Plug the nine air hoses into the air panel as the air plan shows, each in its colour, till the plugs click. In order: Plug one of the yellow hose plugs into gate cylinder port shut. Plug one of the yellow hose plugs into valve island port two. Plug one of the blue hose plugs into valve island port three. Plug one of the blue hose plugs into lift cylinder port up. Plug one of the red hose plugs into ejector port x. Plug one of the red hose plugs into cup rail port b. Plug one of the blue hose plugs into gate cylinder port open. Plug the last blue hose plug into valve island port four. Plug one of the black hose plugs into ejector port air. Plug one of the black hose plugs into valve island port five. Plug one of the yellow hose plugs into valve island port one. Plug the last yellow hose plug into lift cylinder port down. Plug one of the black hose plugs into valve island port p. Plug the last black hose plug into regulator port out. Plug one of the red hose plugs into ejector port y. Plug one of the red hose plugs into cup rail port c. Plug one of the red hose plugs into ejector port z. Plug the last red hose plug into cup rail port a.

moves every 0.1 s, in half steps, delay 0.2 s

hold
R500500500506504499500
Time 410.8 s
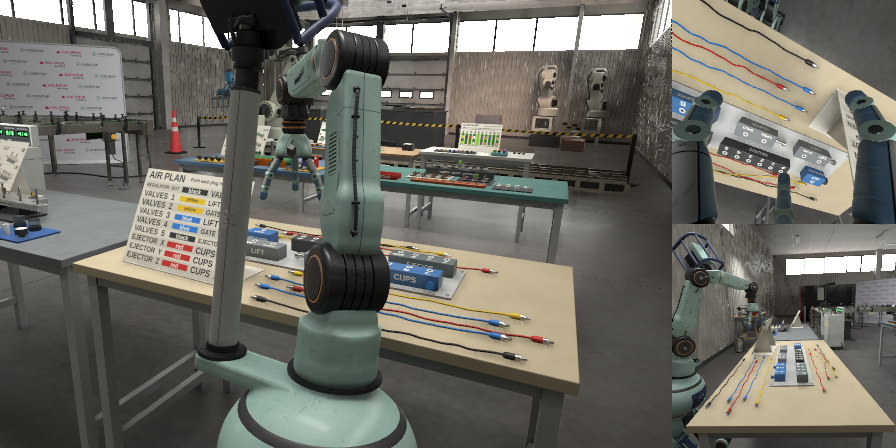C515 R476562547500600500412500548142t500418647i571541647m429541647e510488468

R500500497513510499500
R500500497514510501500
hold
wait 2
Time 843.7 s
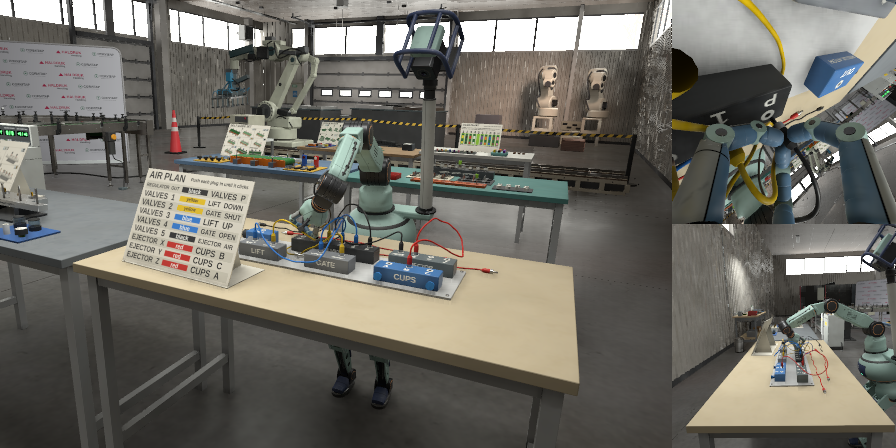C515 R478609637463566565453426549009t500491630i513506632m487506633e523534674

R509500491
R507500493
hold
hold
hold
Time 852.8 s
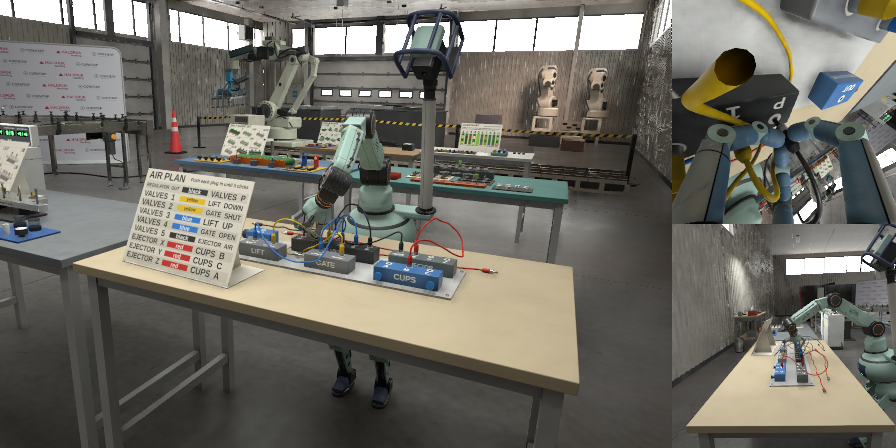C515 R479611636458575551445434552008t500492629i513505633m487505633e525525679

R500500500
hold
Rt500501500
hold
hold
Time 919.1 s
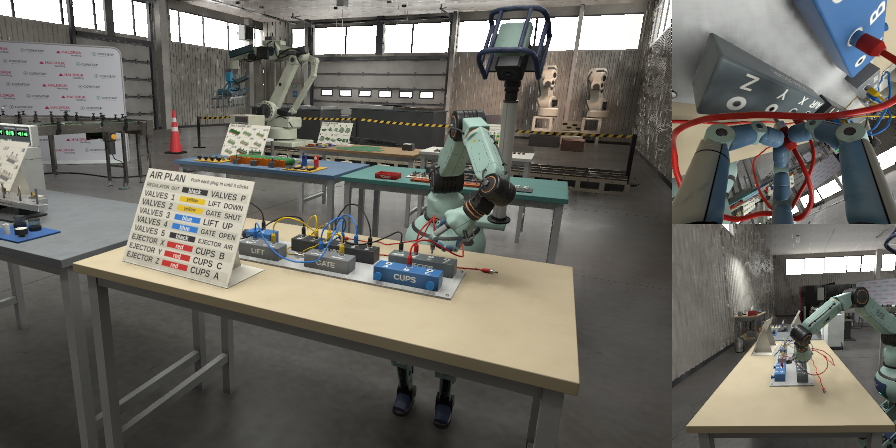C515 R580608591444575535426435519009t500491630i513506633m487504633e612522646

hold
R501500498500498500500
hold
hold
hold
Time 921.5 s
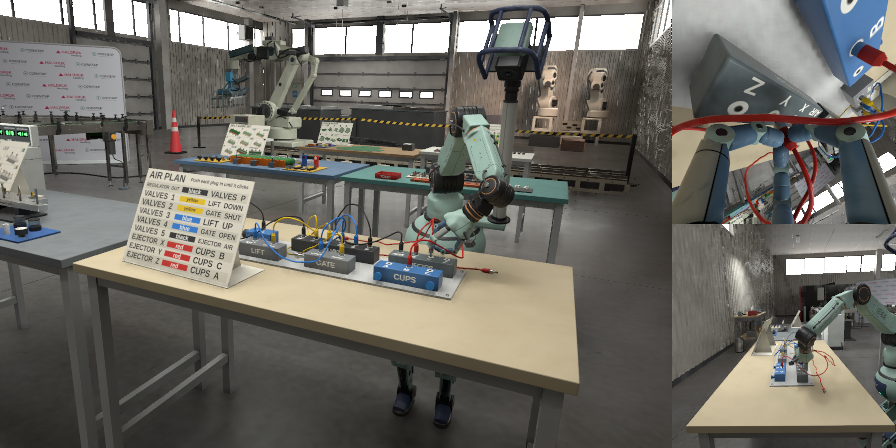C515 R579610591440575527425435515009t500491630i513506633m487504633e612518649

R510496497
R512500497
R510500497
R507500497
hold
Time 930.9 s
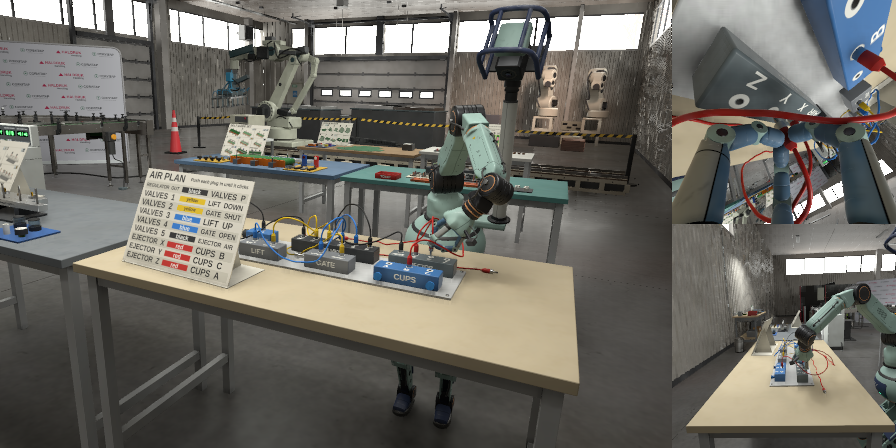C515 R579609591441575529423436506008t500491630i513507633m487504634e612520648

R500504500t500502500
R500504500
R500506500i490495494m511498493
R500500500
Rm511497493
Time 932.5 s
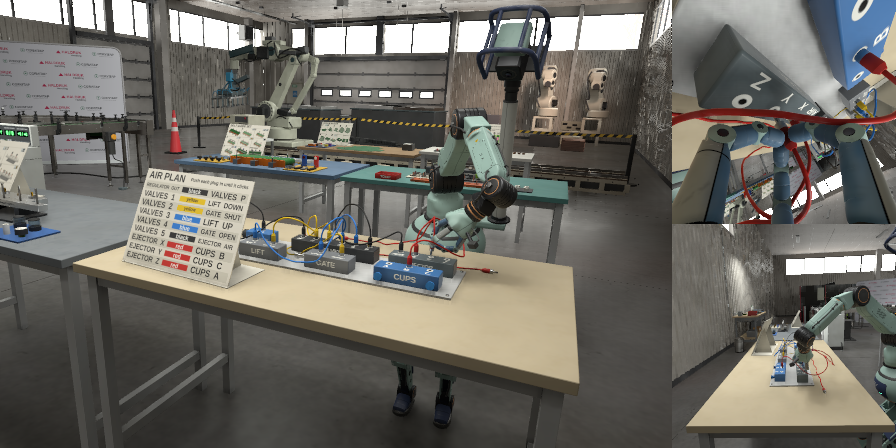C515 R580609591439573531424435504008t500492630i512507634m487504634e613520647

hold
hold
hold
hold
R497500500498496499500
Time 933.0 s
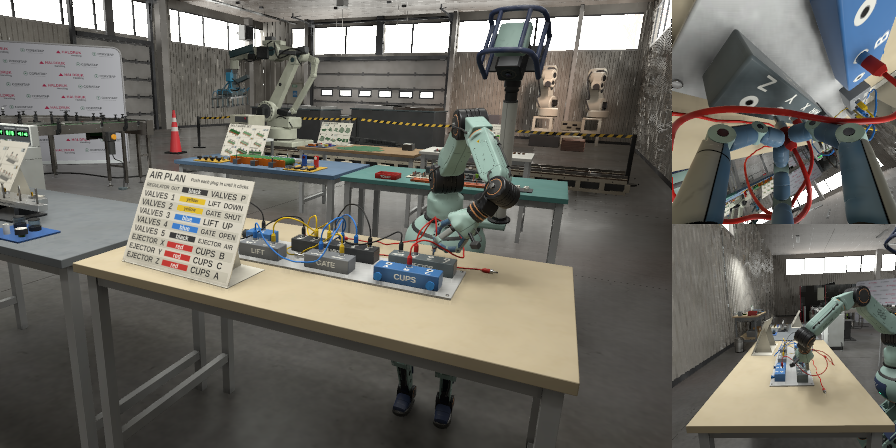C515 R581609590439573531424435504008t500492630i512507634m487504634e613521647

R493502503496492499500
R489504505493490500500
R489504505493490500500
R493504503
R498504499
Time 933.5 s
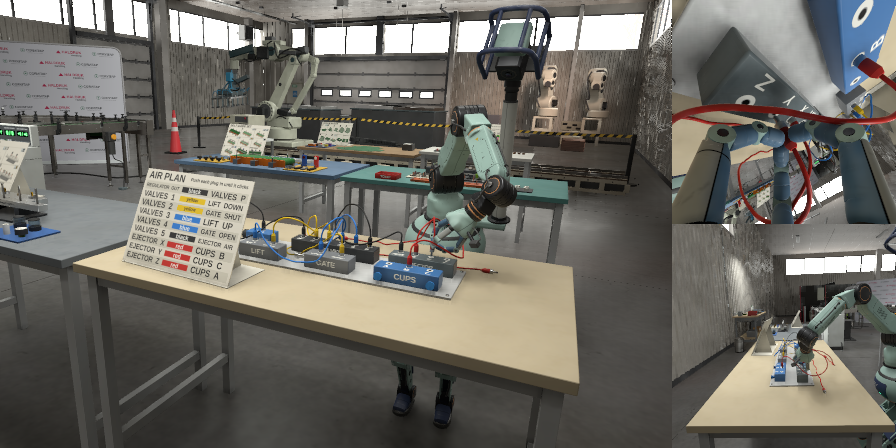C515 R579609591438575523423436502008t500492630i512507634m487504634e612517650

R500504497
R500504500
R499504502
R500500500
hold
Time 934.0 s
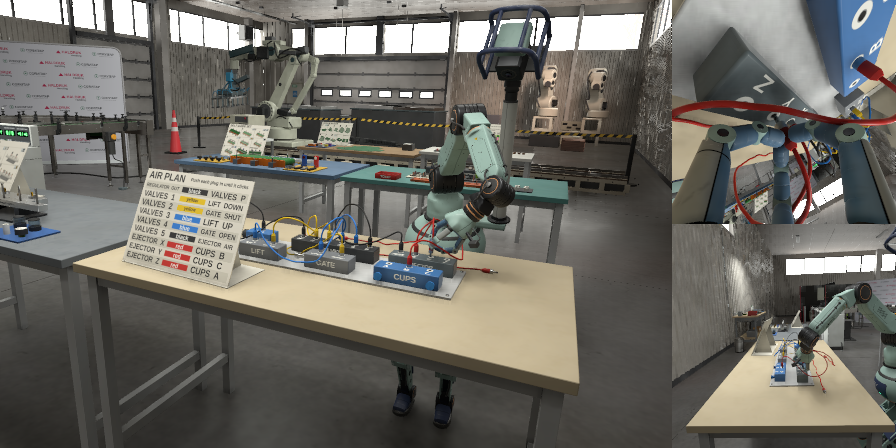C515 R579610591438575523423436502008t500492630i512507634m487504634e612517650

hold
hold
hold
hold
hold
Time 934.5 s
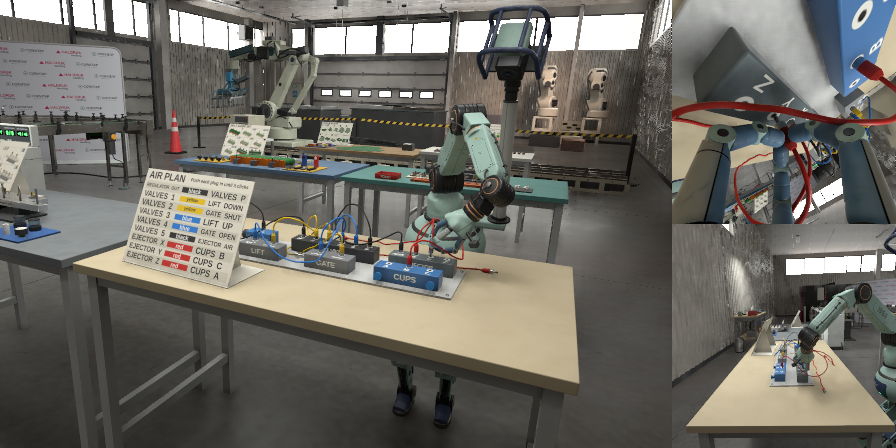C515 R579610591438575523423436502008t500492630i512507634m487504634e612517650

hold
hold
R500494500
R500490500
R504492501
R508498499
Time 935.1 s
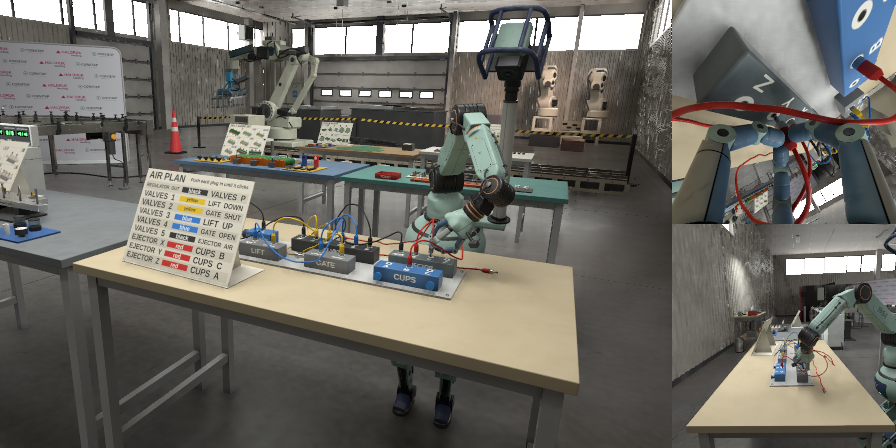C515 R579609591438575523423436502008t500492630i512507634m487504634e612516650

R511500498
R510500500
hold
hold
R500500500
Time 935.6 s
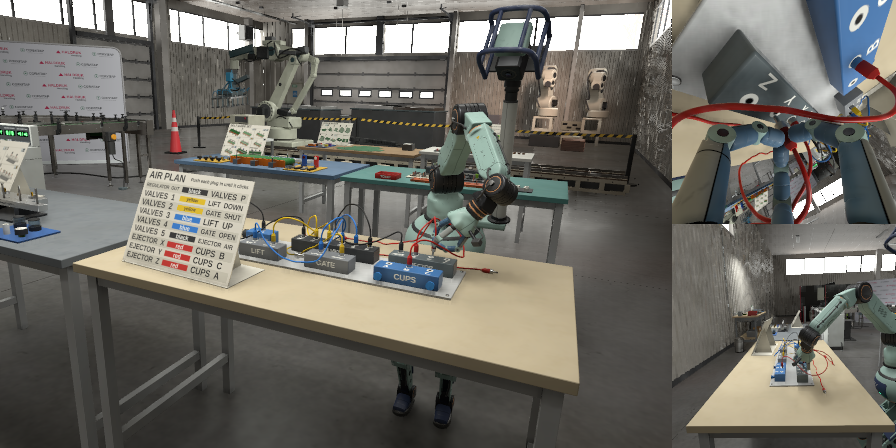C515 R581609591438575523423436502008t500492630i512507634m487504634e613516650

hold
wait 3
R497500500497496498500
R494502501494494495500
R492502501492494494500
R492502501495494494500
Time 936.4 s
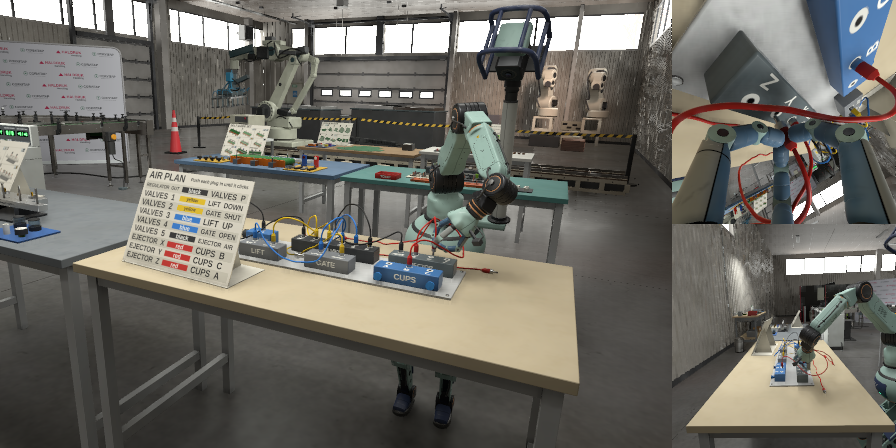C515 R580609591439576520422437502008t500492630i512507634m487504634e613515652

R494504501496494495500
R497504500
R498504499
R500504497
R500506500
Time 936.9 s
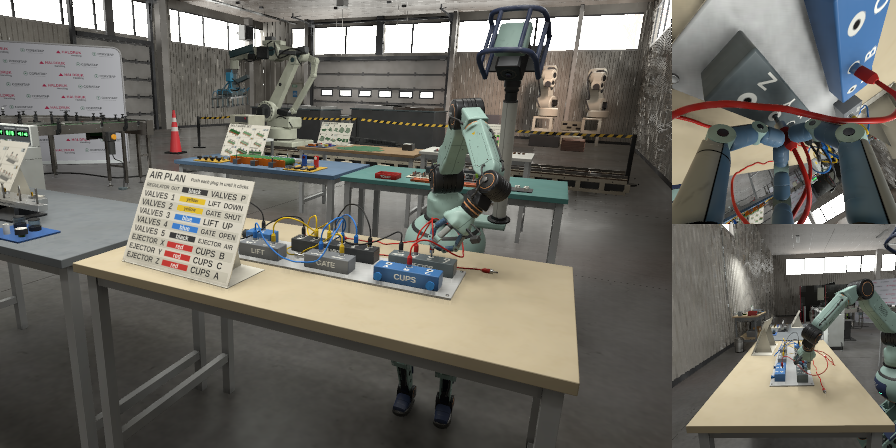C515 R579610591440579515420440501008t500492630i512507634m487504634e611513654

hold
R500500500
hold
hold
hold
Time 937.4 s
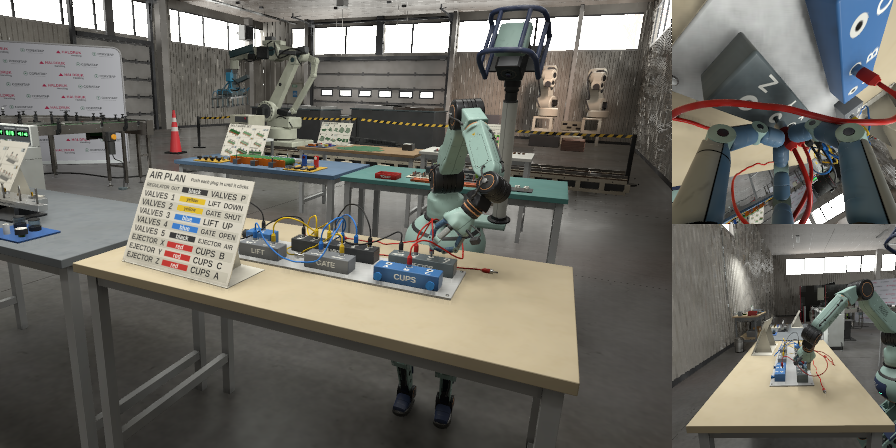C515 R579611591440579515420440501008t500492630i512507634m487504634e611513653

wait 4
R500502500
R500504500
R500506500
R500508500
R500510500
R500510500
R500512500
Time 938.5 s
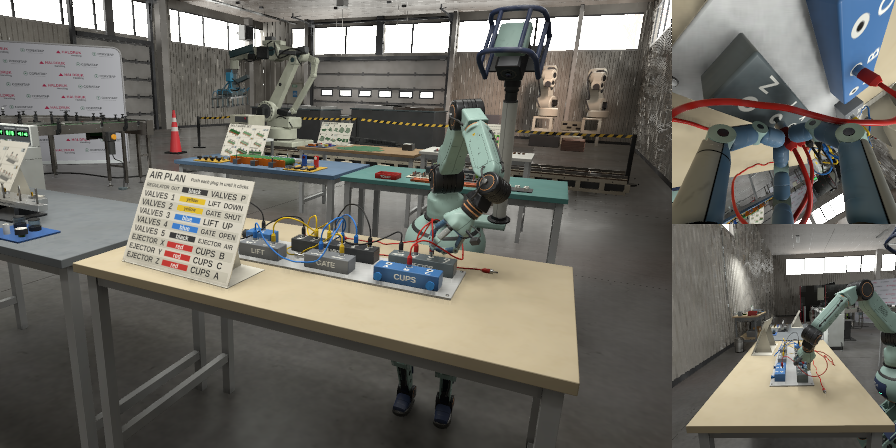C515 R579611591440579515420440501008t500492630i512507634m487504634e611513653

R498510499
R500510500
R500510500
hold
hold
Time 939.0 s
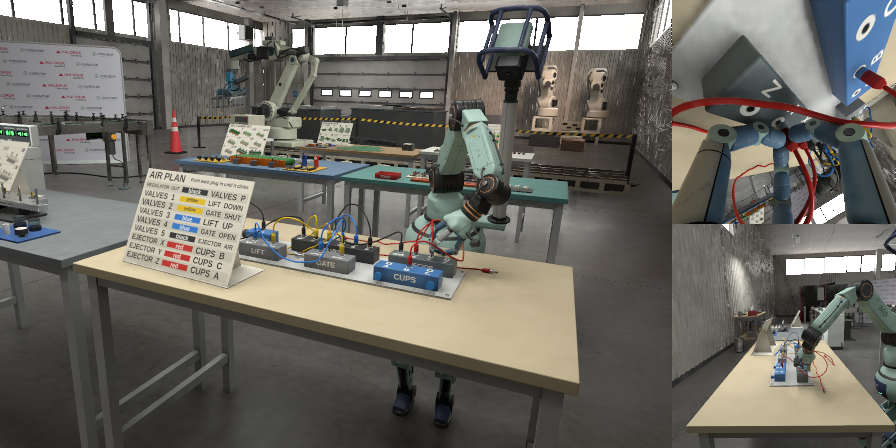C515 R579613591440579515420440501007t500493629i512507634m487504634e612514653

hold
R500500500
hold
hold
hold
hold
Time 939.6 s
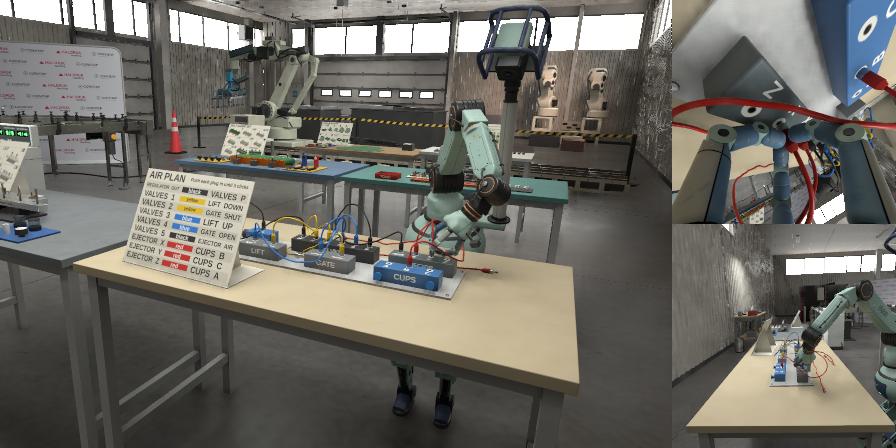C515 R579613591440579515420440501007t500493629i512507634m487504634e612514653

R500502500t500499501i492495494m510498494
R500504500t500494502i498499496m504501496
Rt500488503i504502498m497505498
R498504499t500488503i505503499m495506499
Ri506503501m495507500
Rt500493503i504502501
Rt500493503i501501500m499502500
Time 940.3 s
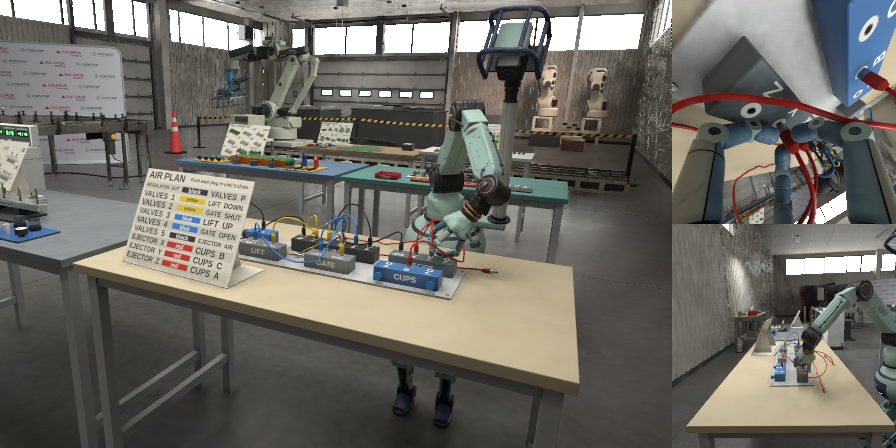C515 R579613591441579515420440501020t500484630i517509632m483509632e611514652

Rt500492503
Rt500491503m500499500
R502504501t500491504
R502504501499500492500t500490504
R499502502494500474500t500491504
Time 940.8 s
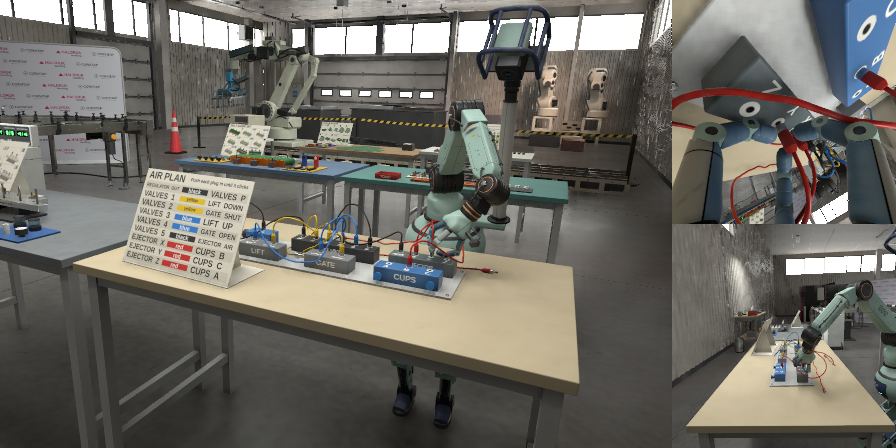C515 R579613591441579515420440501024t500482630i518510632m482511633e611514653

R496500502491500461500t500491504
R493498503489500457500t500495503
R493494500489500457500t500503499
R493494500489500457500t500506498
R493494500489500457500
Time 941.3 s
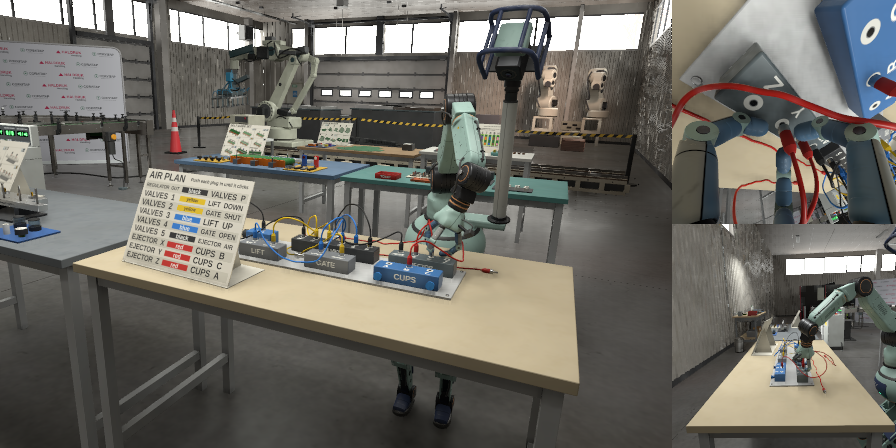C515 R579613591470595508405470504030t500473635i518510632m482510632e604508660

R493494503489500457500t500504499
R494494501492500467500m501500500
hold
hold
hold
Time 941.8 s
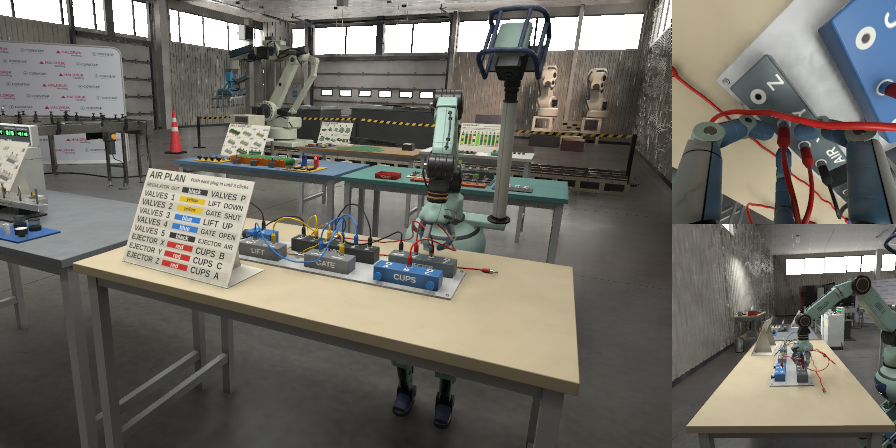C515 R578611591500600500400500505025t500480633i518510632m482510632e597506664

hold
Rt500505499i496498500m504498500
hold
Rt500505500i496498500m504498500
Rt500504500i496497500m504498500
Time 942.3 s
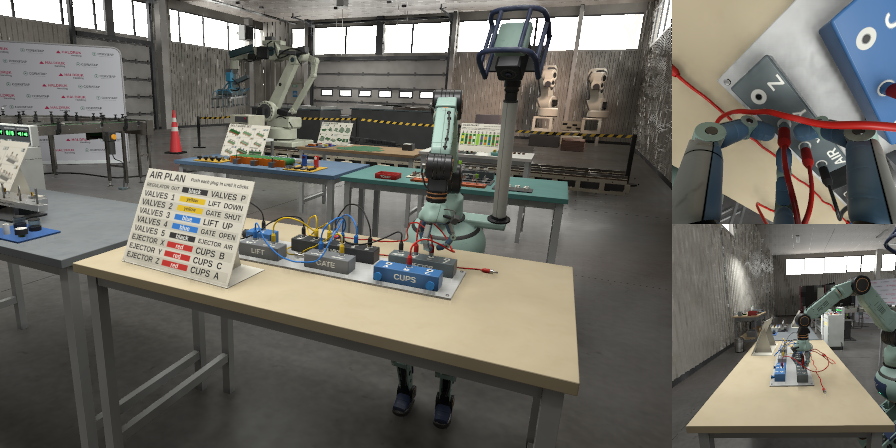C515 R579611591500600500400500505019t500483632i515509632m485509633e597506664

Rt500503500i496497500m504498500
Rt500504500i496497500m504497500
Rt500504500i501500500m499500500
Rt500503498i495497497m505497497
Rt500508494i487493491m513493491
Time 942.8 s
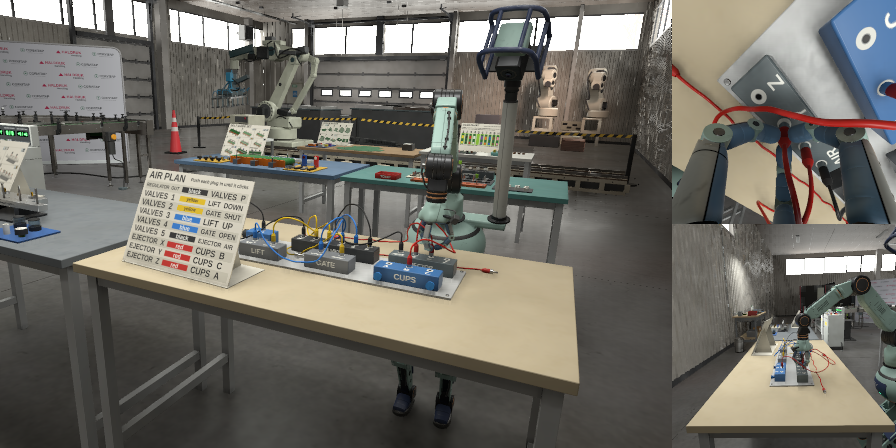C515 R579611591500600500400500505011t500488633i512507633m488507633e597506664

Rt500513490i481489484m519489484
Rt500513490i480489483m520489483
hold
R500500500t500513490
R500504500
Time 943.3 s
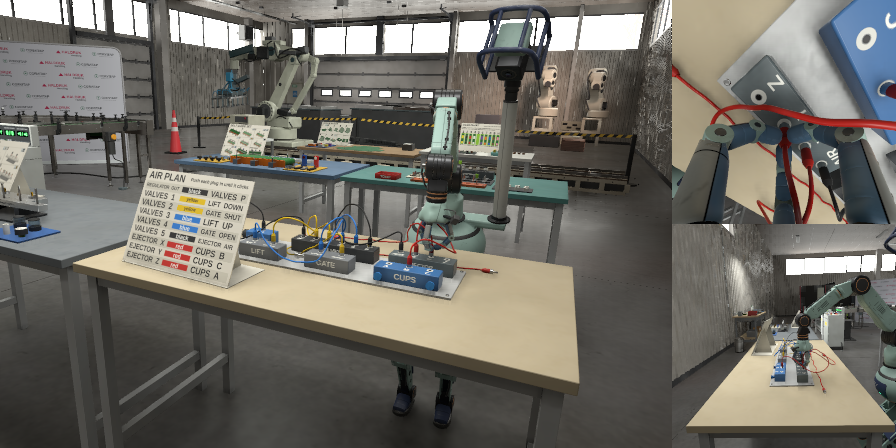C515 R579612591500600500400500505009t500489632i511506632m489506632e597506664

R500508500
R500514500
R500518500
R500520500
R500522500
R500526500
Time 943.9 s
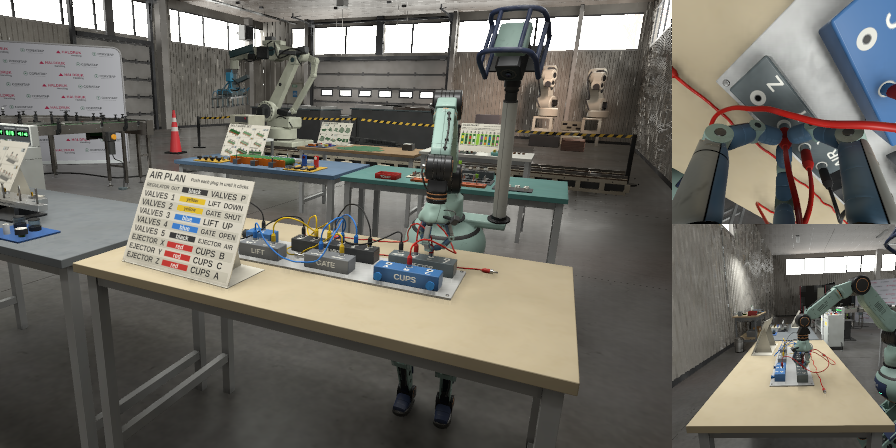C515 R579612591500600500400500505009t500489631i511506632m489507632e597506663

R500524500
hold
hold
hold
hold
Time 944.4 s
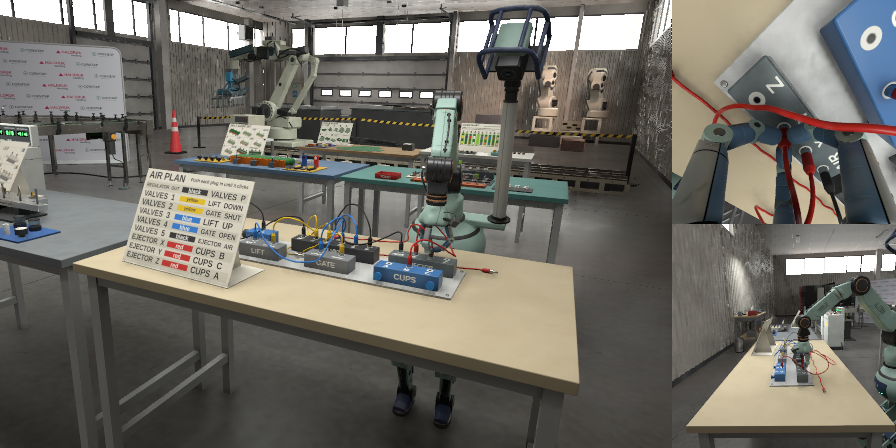C515 R579614591500600500400500505009t500488631i511506632m489507632e597507663

hold
Rt500513491i481490485m519489485
R500518500t500507494i487493490m513493490
R500514500t500496500i500500498m500500498
R500512500t500488503i509506501m491505501
R502508501t500486503i511507502m489507502
R502498501i511508503m489507503
R499478502t500496500i505503501m495503501
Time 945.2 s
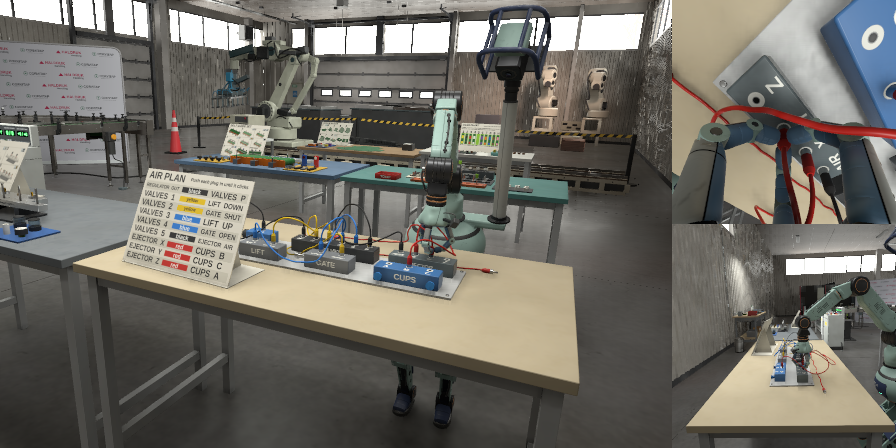C515 R579615591500600500400500505019t500481632i515508631m485508631e597507662

R499460502t500500499i501501500m498501500
R500440500
R500424500500498500500
R499408502500488497500
R496400505502472494500m501500500
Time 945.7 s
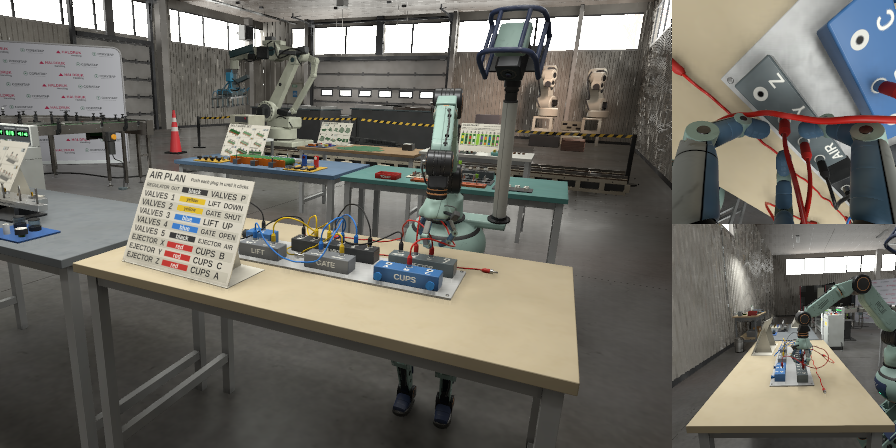C515 R579607591500600500400500505035t500475632i522513633m478513633e598504665

R492408511503454490500
R488428516504440488500
R484440523505432486500
R480450528507430487500
R475460534508432489500
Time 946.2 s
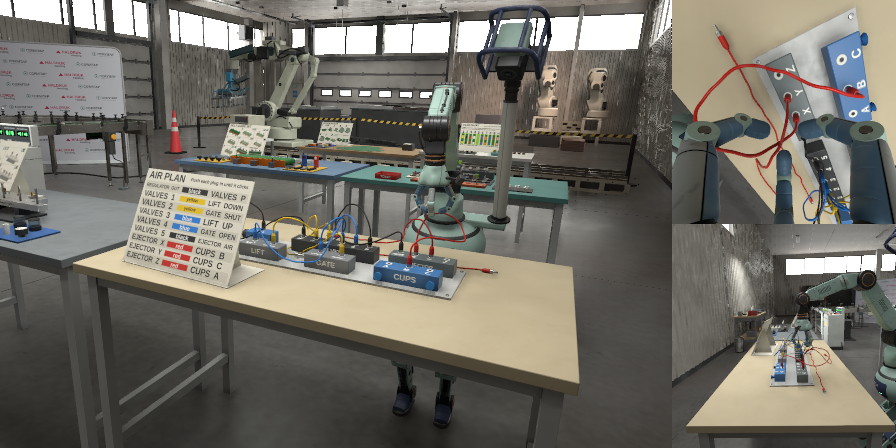C515 R577581594507600503406507467034t500475632i522513633m478513632e597499673

R472470539510432490500
R471478543511432491500
R470484545512432494500
R468490551514432495500
R466496554514434495500
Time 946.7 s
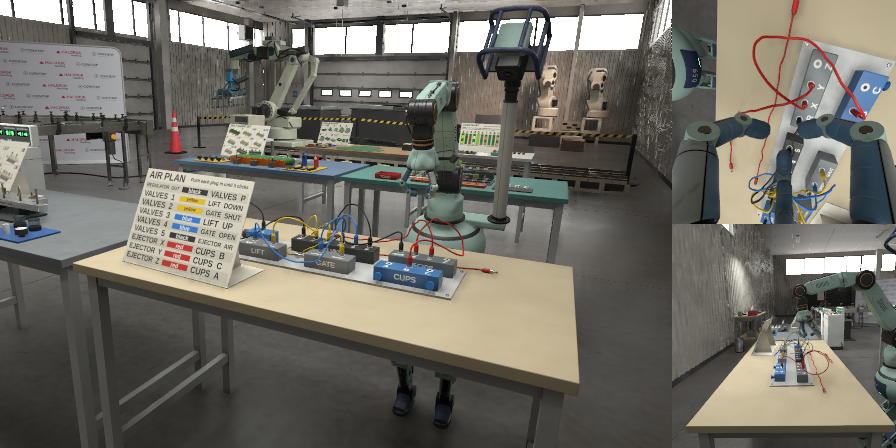C515 R570572604511598517446520418034t500475632i522513633m478513632e595499674

R464498556512440497500
R468500551510452500500
R480500530507472500500
R493500510
R498500499502498501500
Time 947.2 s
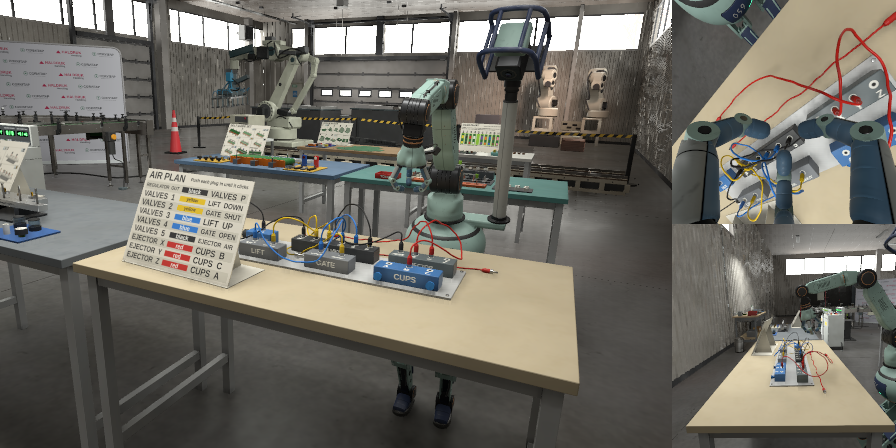C515 R561571619501596529495529404034t500475632i522513633m478513632e595497678

hold
hold
hold
B499499500
B496495500
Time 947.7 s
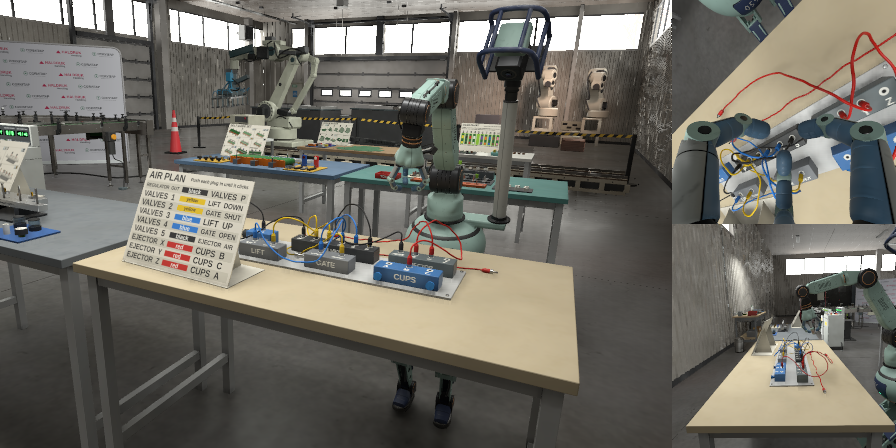C515 R560571619500595530497530405034t500475632i522513633m478513632e595497678

B491488500
B485480501
B481474501
B478469501
B476468501
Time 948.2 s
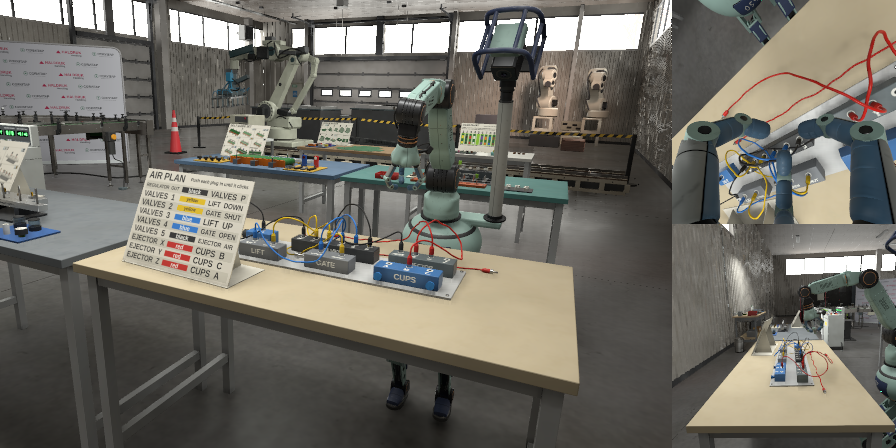C515 R556571627500595531497531405034t500475632i522513633m478513632e591497686

B477469501
R503500500 B479472500
B483477500
B487483501
B492490501
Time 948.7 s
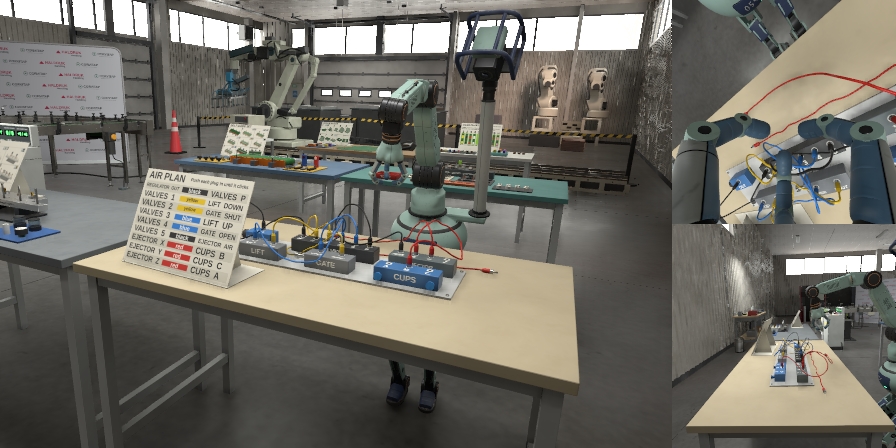C515 R546571645500595530498530405034t500475632i522513633m478513632e581497704

hold
hold
hold
hold
hold
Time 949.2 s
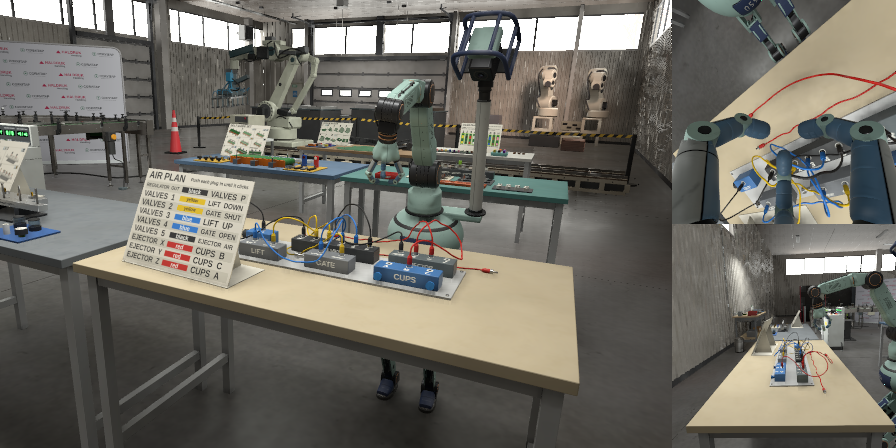C515 R545571647500595530498530405034t500475632i522513633m478513632e580497707

hold
hold
R485500524503484500500
R468500551506466499500
R457502565510450500500
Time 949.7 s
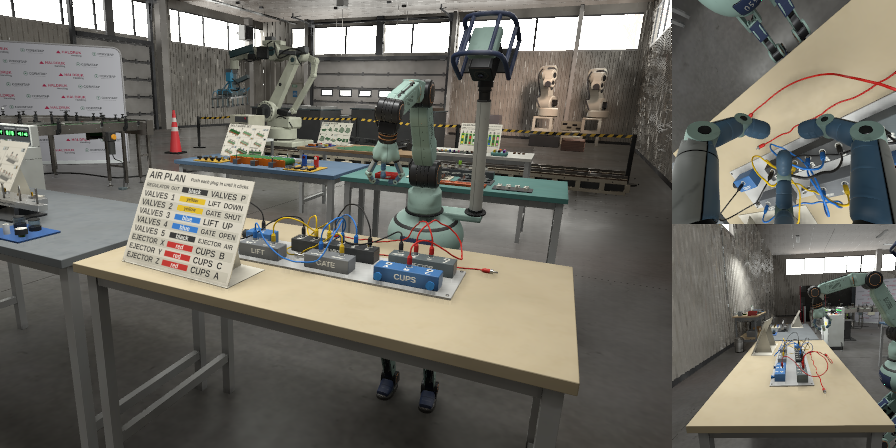C515 R544571650499595531503531405034t500475632i522513633m478513632e580496708

R454506570513438502500
R455516566514432505500
R455524562511430508500
R458536551510428510500
R461546543512428511500
